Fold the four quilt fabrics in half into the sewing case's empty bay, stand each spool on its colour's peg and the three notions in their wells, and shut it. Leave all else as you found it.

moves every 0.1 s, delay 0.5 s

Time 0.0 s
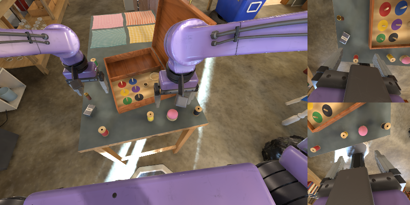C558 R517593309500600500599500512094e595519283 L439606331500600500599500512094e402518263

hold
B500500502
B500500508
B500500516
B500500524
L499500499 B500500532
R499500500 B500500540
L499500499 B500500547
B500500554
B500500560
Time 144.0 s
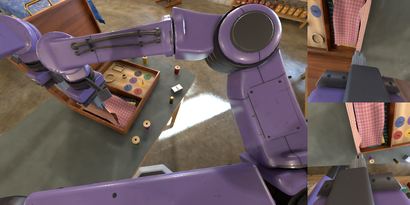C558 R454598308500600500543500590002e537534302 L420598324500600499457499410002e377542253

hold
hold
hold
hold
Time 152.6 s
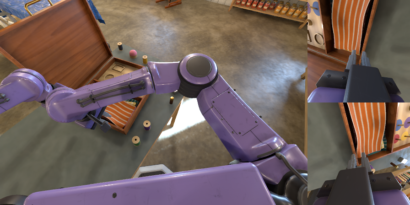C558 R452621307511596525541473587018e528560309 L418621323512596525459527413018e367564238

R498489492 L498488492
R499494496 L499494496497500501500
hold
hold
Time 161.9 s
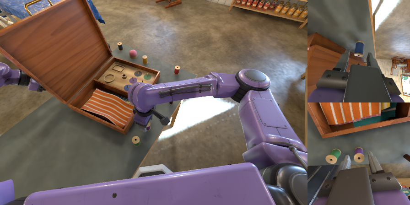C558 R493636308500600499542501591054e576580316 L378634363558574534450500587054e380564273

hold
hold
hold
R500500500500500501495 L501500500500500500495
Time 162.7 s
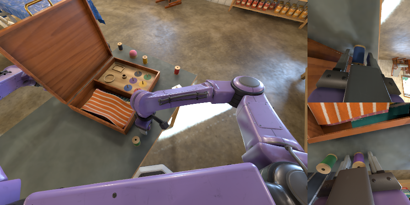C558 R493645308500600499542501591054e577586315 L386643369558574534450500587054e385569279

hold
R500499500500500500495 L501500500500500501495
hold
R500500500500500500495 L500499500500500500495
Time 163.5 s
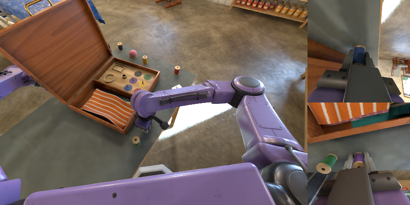C558 R493645308500600499542501591034e577586315 L386643369558574534450500587034e385569279

hold
R500490500 L496494497
R500478500501500500500e501489502 L492487495
R501462500 L485477490
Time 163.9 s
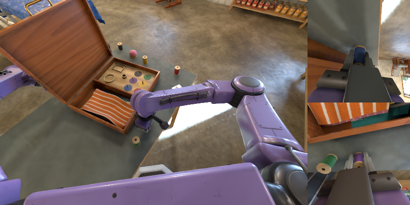C558 R493645308500600499542501591031e577586315 L386643369558574534450500587031e385569279

R503453501 L479472485500500499500
R507452505e506468502 L470473477e485490476
R511457509e511472500 L464478469
R514466512e514481498 L460484463
R516472515 L460488459
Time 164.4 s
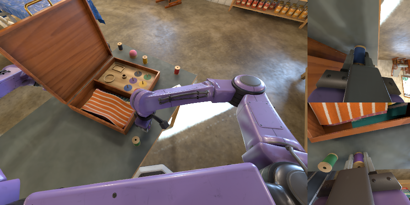C558 R493643308500600499542501591031e577584315 L385641368557575534450500587031e384567278

R517476518 L463488455499502500500
R518480523 L468487452500504500500
R518483527 L474484449500507500500
R517486531e514497495 L481481447500509500500
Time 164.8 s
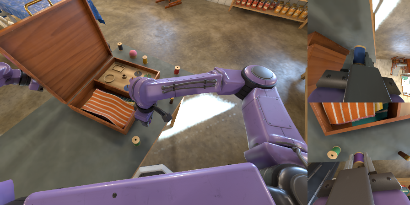C558 R495628309500600500542500591031e578575316 L376633362558574534450500586031e380564272

R517487533 L489480445499511500500
R516489533 L499479445499511500500e486506448
R516490531 L514483448499511500500
R514491528 L530486453499511499500
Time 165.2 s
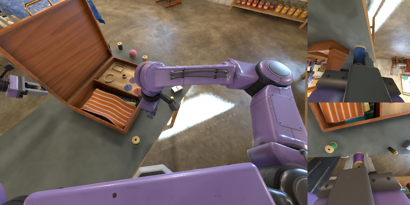C558 R500619315500600500542500591031e584570315 L364628348558574533451500587031e374562262

R511492524 L544489461500511499500
R510494520 L551491467500510500500e500556455
R508495518 L555492472500509500500e505552463
R508495516 L555493473500507500500e507541471
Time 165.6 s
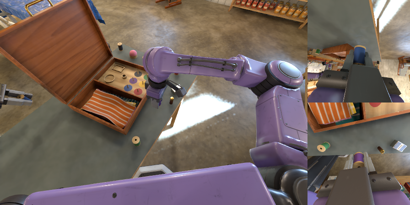C558 R505616325500600500542500591031e588569313 L359623331561574527460500592031e369561247

R507495514 L555494474500507500500e509534473
R507495514 L555494475500507500500e509527478
R507495514 L556494475499507500500
R507496514 L554495477499507500500
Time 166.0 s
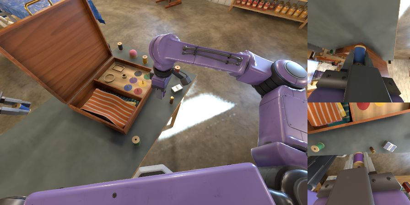C558 R509612333500600500542500591031e590568312 L370618317564574520470500596031e367575228

R505497510 L539496484
L522498491
hold
hold
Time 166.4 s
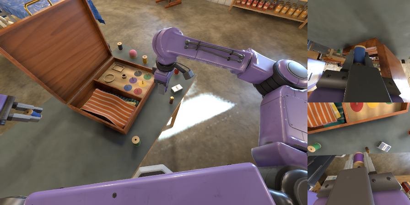C558 R512611338500600500542500591031e591568312 L388617309565574515478499598031e369588219

hold
hold
R503499504e500503500 L519498496500502500500
R504498509e501505500 L537498494500505500500
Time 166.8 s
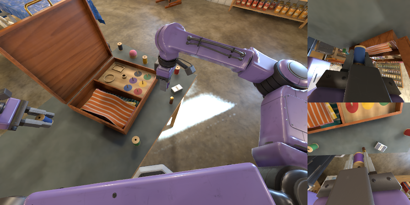C558 R513610342500600500542500591031e591568312 L401615303565575511484500599031e371592215

R506497514 L553498496500506500500e499500506
R507496515 L558498502500506500500
R507498515 L557500513
R506498514 L554501523500502499500
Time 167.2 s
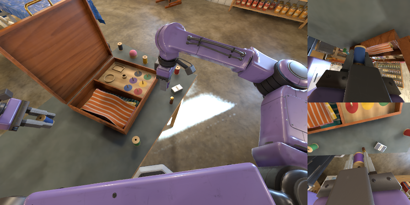C558 R514610342500600500542500591031e591568312 L402616303566574510484500599031e371592215

R504499513 L548503532
R504499512 L543504539
R504500511 L539505544
R504500511 L537506546
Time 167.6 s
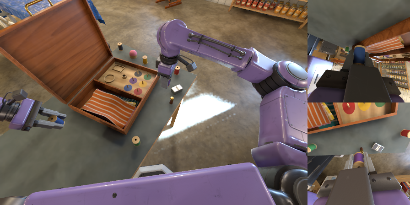C558 R515609345500600500542500591031e591569312 L415615302566575507490500599031e370591216

R504500511 L537507548e520446565
R504500510 L538507548
R504500510 L539507548
R504500509 L538507548
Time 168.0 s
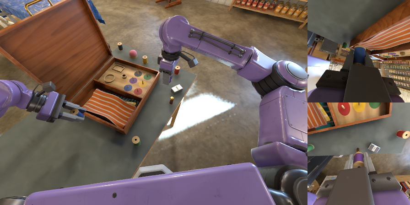C558 R517609350500600500542500591031e590569312 L432616310567574504492501600031e366574229

R505500509 L537508549
R505499509 L534509551
R505499509 L532511552
R504499508 L529512553e534511547
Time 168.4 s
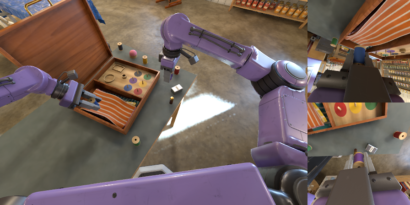C558 R518609353500600500542500591031e590569312 L444618324566575504492501600031e372552250

R505500507 L528513553e536516545
R505500507 L527512551e537518541
R504500506 L523510544e533517533
R503500505 L518508534
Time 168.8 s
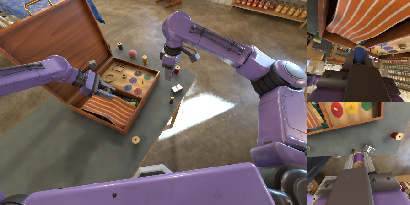C558 R519609356500600500542500591031e589569312 L454620338567574504492501600031e382548269

L511504521
L505502510501499500500
L502500504
hold
